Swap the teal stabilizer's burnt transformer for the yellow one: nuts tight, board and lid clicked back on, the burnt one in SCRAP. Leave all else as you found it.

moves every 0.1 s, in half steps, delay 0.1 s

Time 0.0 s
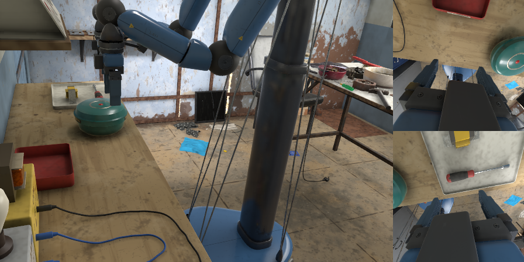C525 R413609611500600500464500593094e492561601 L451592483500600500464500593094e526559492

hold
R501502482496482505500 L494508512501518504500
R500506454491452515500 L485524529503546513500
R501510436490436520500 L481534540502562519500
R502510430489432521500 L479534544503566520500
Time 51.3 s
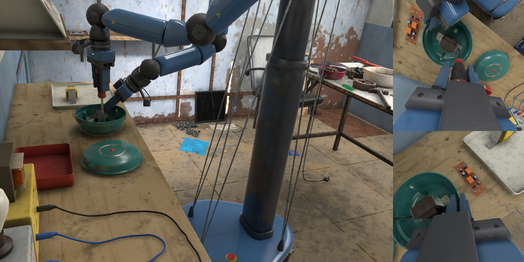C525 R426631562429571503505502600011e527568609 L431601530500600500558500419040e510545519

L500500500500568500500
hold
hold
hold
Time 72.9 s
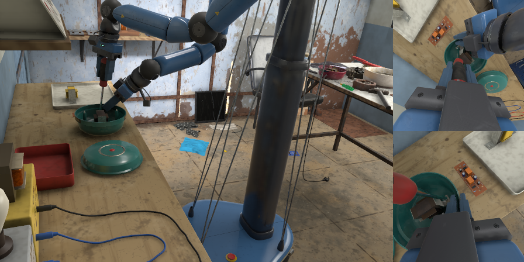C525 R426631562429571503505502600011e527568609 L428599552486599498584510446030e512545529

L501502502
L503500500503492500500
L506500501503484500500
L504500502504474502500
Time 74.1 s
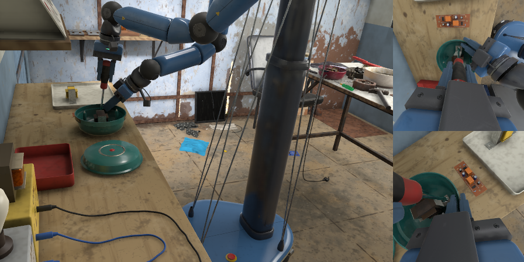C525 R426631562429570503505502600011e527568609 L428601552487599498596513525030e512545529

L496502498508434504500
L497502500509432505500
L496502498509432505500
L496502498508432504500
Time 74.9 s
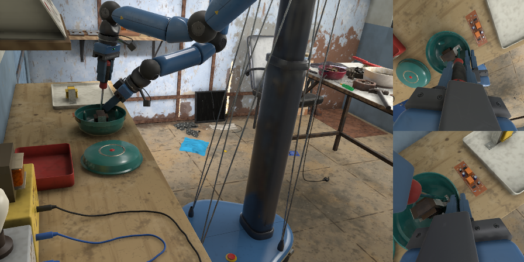C525 R426631562429570503505502600011e527568609 L428601552488599498527505596030e511544529

L490502497498528497500
L488502497495550496500
L488504497496550495500
L485504497499512493500
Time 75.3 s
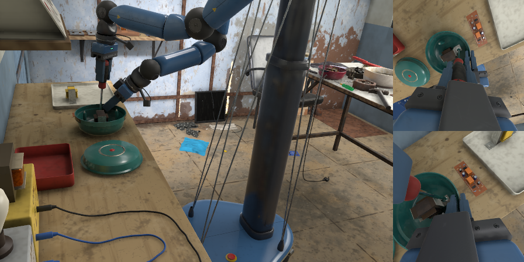C525 R426631562429570503505502600011e527568609 L426600552491600499535505593030e508542530

L485504497504470492500
L488506497504448492500
L490506497502446493500
L494506499500466497500
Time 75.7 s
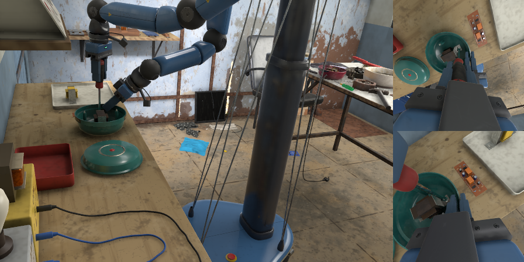C525 R426631562429570503505502600011e527568609 L423600551498600500523501597030e501534530

hold
hold
hold
L502496499
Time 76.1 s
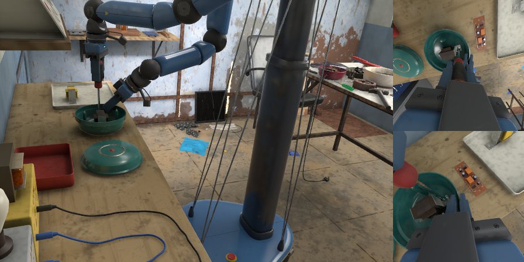C525 R426631562429570503505502600011e527568609 L423600551500600500508500600030e499531531

L502484499500496500500
L507460502498476504500
L512438506497458510500
L514434505499470508500
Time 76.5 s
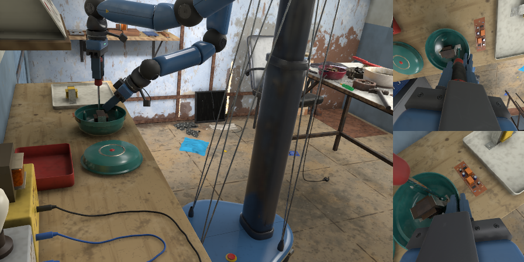C525 R426631562429570503505501600011e527568609 L423596551498600499500501600030e501534530

L507442502498490504500
L501468502
L498490501500500500500
hold
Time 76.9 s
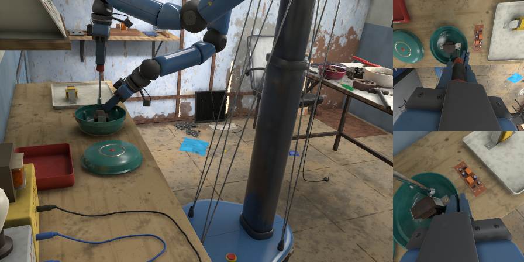C525 R426631562429570503505501600011e527568609 L425585552494600497486502599030e504537531

hold
hold
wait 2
L500498497
hold
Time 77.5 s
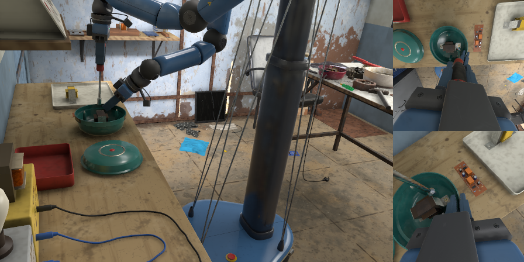C525 R426631562429570503505501600011e527568609 L425585552494600498486501599030e504537531

hold
L500500500
hold
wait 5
L501498502497542500500
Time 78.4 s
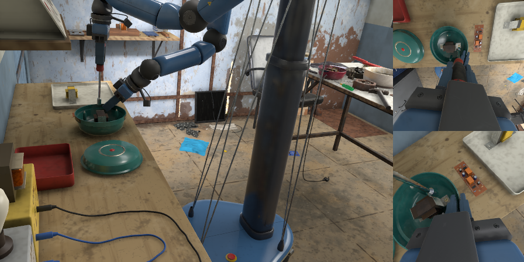C525 R426631562429570503505501600011e527568609 L425585552494600498486502599030e504537531

L502498503496584498500
L502500503496596498500
L502500499494596499500
L502500499493596498500
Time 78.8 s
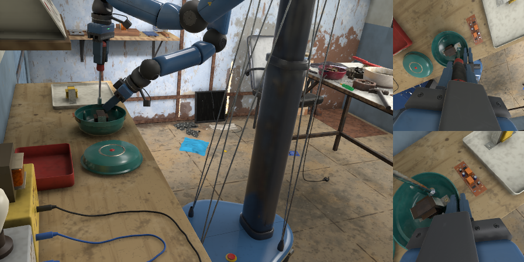C525 R426631562429570503505501600011e527568609 L425585552494600498536504593030e505537531

L502498499493596498500
L500498500495598496500
L500500500496590498500
L499498498497556500500
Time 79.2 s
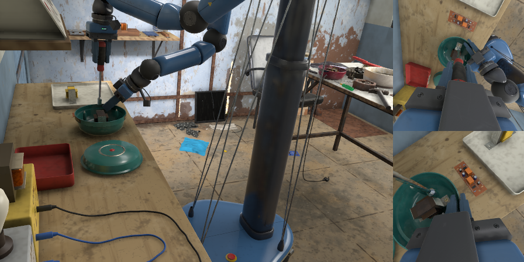C525 R426631562429570503505501600011e527568609 L425585552495600498589506544030e504537531

hold
hold
L501500502500500500500
hold
hold
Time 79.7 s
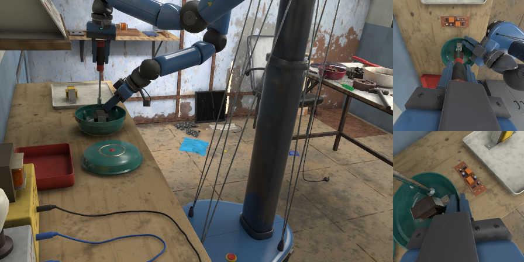C525 R426631562429570503505501600011e527568609 L425585552494600498598506521030e505537531

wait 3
L508526497498544504500
L513552497493588508500
L517564499492600509500
L514558502489594509500
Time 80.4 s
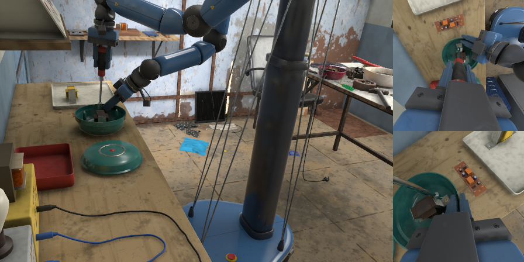C525 R426631562429570503505502600011e527568609 L427591552491600498599509488030e508541530

L510540500491558505500
L503520500497520502500
L501508502
L503504500502498499500
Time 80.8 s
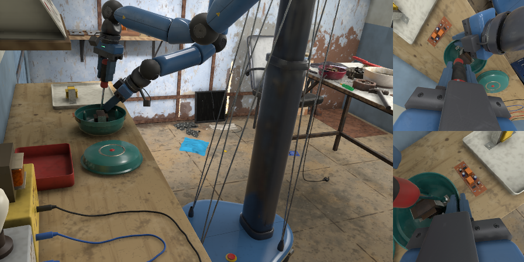C525 R426631562429570503505501600011e527568609 L429600552486599498583511445030e513546529

L503500500502492499500
L506500501503484500500
L506500501503474500500
L503500500504466499500
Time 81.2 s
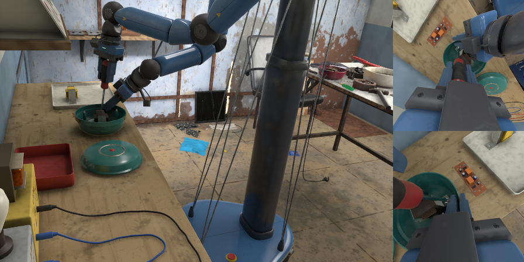C525 R426631562429570503505502600011e527568609 L429601552485599498586512451030e514547529

L500500500506452498500
L497502500509438498500
L497502500510434500500
L497502500510434500500
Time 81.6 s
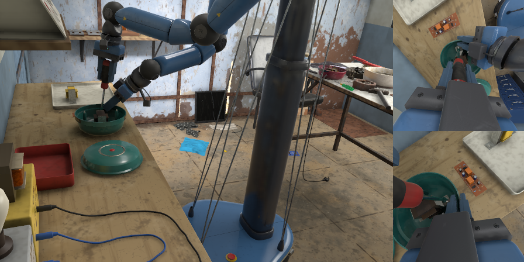C525 R426631562429570503505502600011e527568609 L429601552486599498598514485030e513546529

L496502498510432500500
L494502499510432500500
L497502500510434503500
L497502500510434503500
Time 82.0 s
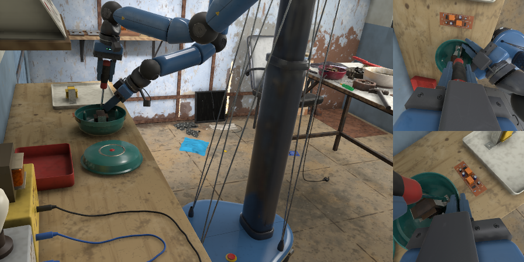C525 R426631562429570503505502600011e527568609 L428601552487599498592513537030e512545529

L497502500510432503500
L497502500510432503500
L497502500510434503500
L497502500510434503500
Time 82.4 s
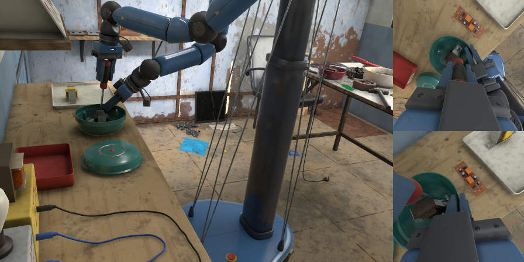C525 R426631562429570503505502600011e527568609 L428601552487599498562510578030e512545529

L497502500510432503500
L497502500508440504500
L494500499503482500500
L492496499498528497500
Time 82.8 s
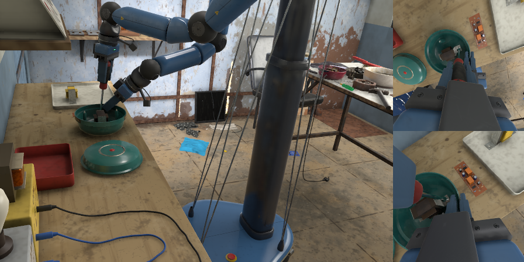C525 R426631562429570503505501600011e527568609 L428601552487599498517504598030e512545529

L489496499495552494500
L489498499495550494500
L489498499499510493500
L486500498504466492500
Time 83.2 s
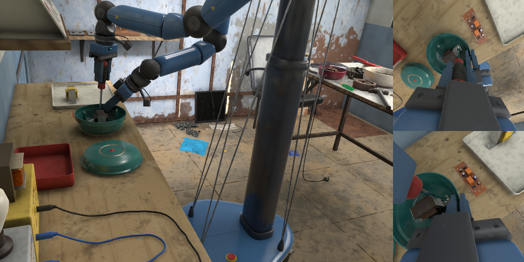C525 R426631562429570503505501600011e527568609 L426601552492600498545505589030e507540530

L486500498504446492500
L489500499502446493500
L494498499502468496500
L500498500500490500500
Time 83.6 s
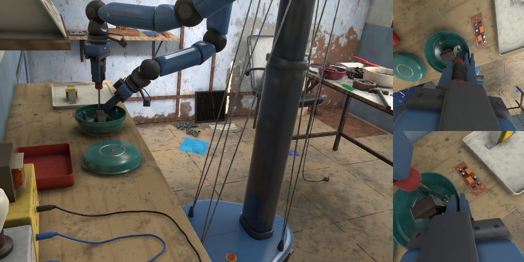C525 R426631562429570503505501600011e527568609 L423601551499600499514501599030e500532531

hold
hold
L499498498502456499500
L499498498502412499500
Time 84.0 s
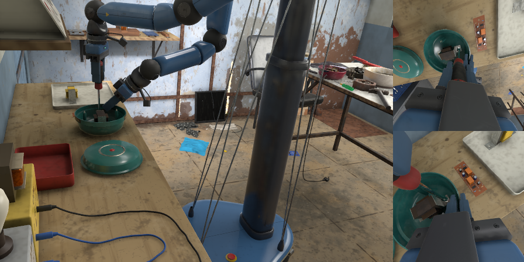C525 R426631562429570503505501600011e527568609 L423601551499600499509501600030e500532531

L500500500500400500500
L500500500500400500500
L502500499500398500500
L502500499500398500500
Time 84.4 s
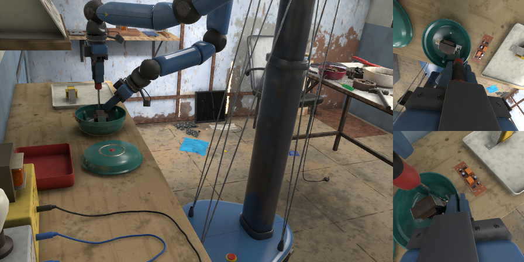C525 R426631562429570503505502600011e527568609 L423601551500600500442500581030e499531531

L502500499500398500500
L502500499500398500500
L502500499500398500500
L502500499500398500500
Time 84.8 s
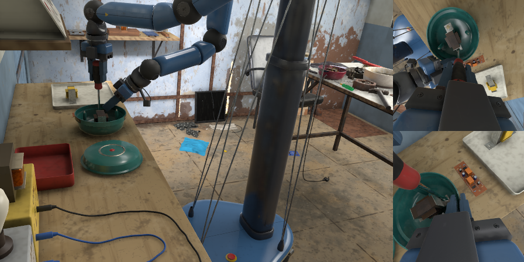C525 R426631562429570503505502600011e527568609 L423601551500600500401500516030e499531530

L502500499500398500500
L502500499500398500500
L502500499499398498500
L502500499499406498510
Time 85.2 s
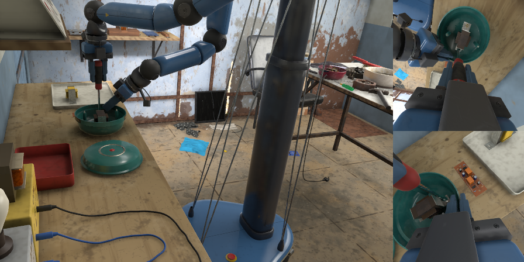C525 R426631562429570503505502600011e527568609 L423601551500600501419500442030e500532530

L503500500499442498500
hold
L502500499499498498500
L502500499
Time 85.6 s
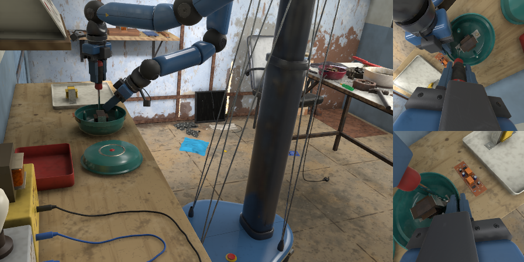C525 R426631562429570503505502600011e527568609 L423601551500600500453500412030e500532530

hold
L500498500500500500500
hold
hold
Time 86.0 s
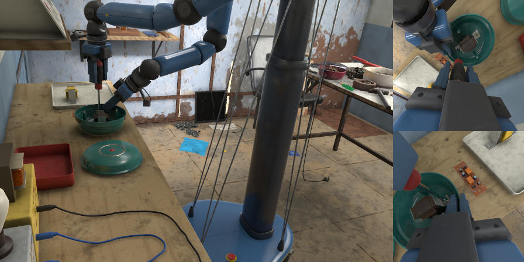C525 R426631562429570503505502600011e527568609 L423602551500600500453500412040e500532530

L500500500500550500500
L500500500500600500500
L500498500500616500500
L498498501500616500500
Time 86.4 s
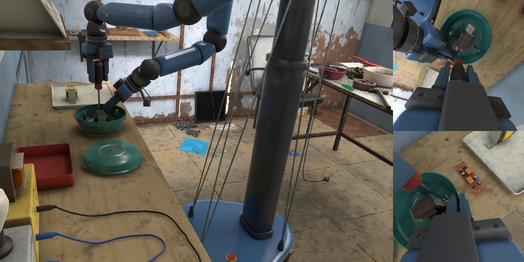C525 R426631562429570503505502600011e527568609 L423602551500600500417500444040e499532530

L498500501500616500500
L500500500500618500500
L500500500500618500500
L500500500500616500500
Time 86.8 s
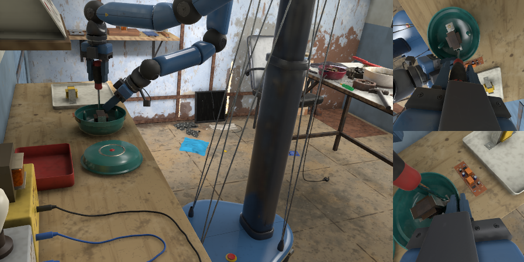C525 R426631562429570503505502600011e527568609 L423602551500600500405500530040e499531530

L500498500500616500500
L500498500500616500500
L500500500500616500500
L500500500500618500500
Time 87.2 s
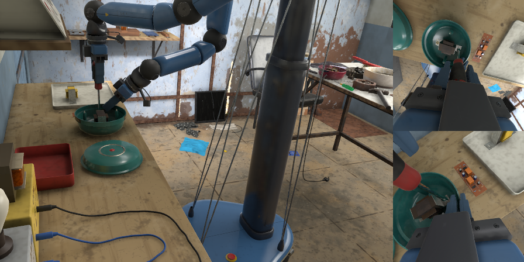C525 R426631562429570503505502600011e527568609 L423601551500600500464500593040e499531530

L502500499500618500500
L502500499500616500500
L500500500499616498500
L500498500499616498500
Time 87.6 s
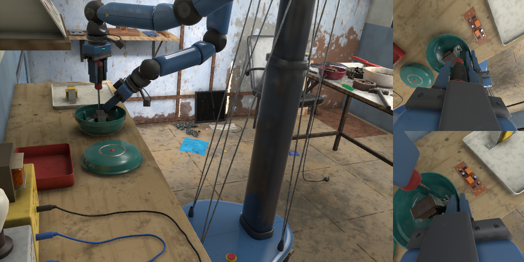C525 R426631562429570503505502600011e527568609 L423602551500600500550500587040e500532530

L500498500500618500500
L500500500500618500500
L500500500500616500500
L500500500500616500500
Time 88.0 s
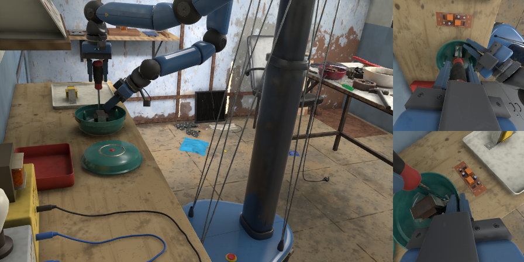C525 R426631562429570503505502600011e527568609 L423602551500600500599500515040e499531530

L500500500500616500500
L500500500500616500500
L500498500500618500500
L502498499500618500500
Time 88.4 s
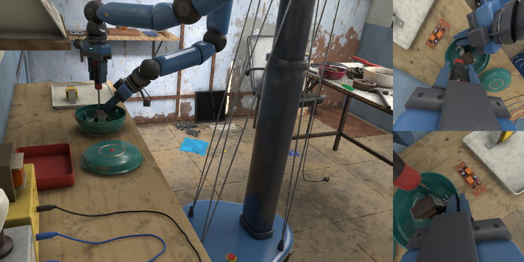C525 R426631562429570503505502600011e527568609 L423602551500600500573500432040e499531530

L502500499500616500500
L500500500500608500460
L500500500500568500500
hold
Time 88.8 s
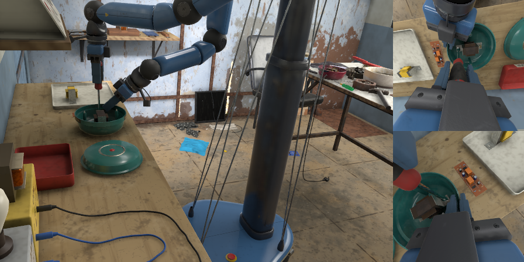C525 R426631562429570503505502600011e527568609 L423601551500600500501500400040e499532530

L500500500
L500498500500500500500
hold
hold
hold
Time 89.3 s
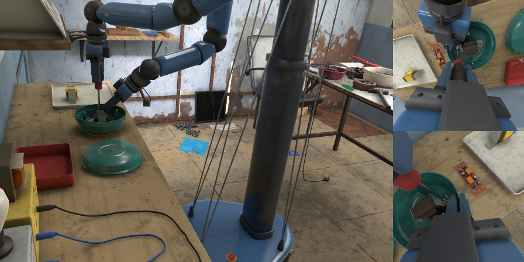C525 R426631562429570503505501600011e527568609 L423602551500600500496500400033e499531530

L500500500500450500500
L500500500500400500500
L500498500500384500500
L500498500500384500500
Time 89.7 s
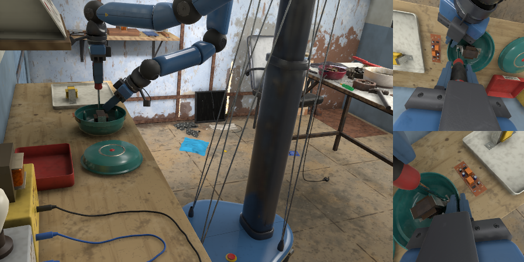C525 R426631562429570503505502600011e527568609 L423602551500600500543500410033e499531530

L500498500500384500500
L500498500500384500500
L500500500500382500500
L500500500498382501500
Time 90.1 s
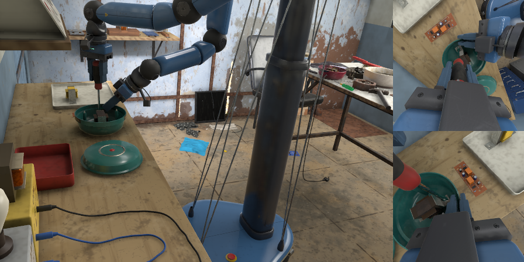C525 R426631562429570503505501600011e527568609 L423602551500600500597500477033e499531530

L500498500498384501500
L499498498500384500500
L499498498500382500500
L500500500498382501500
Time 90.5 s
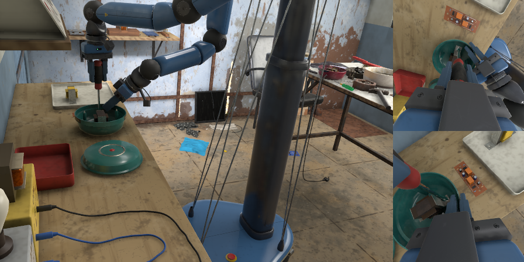C525 R426631562429570503505501600011e527568609 L423602551501600501578499562033e499531530

L500500500498384501500
L502500499498384501500
L500498497498382501500
L500500497500384500500
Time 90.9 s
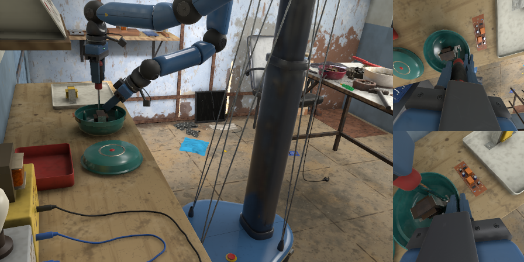C525 R426631562429570503505502600011e527568609 L423602551500600500500500600033e499531530

L499500498499384498500
L500500500497382500500
L502498499497382500500
L502498499498384501500
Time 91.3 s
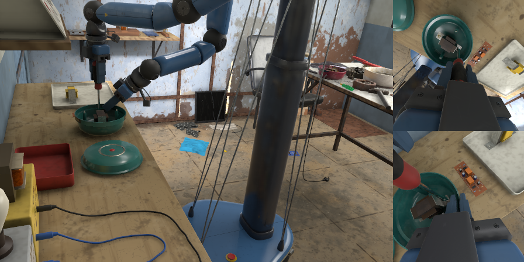C525 R426631562429570503505502600011e527568609 L423602551500600500422500562033e499531530

L502498499500384500500
L502498499499382498500
L500498500499382498500
L500500500499384498500
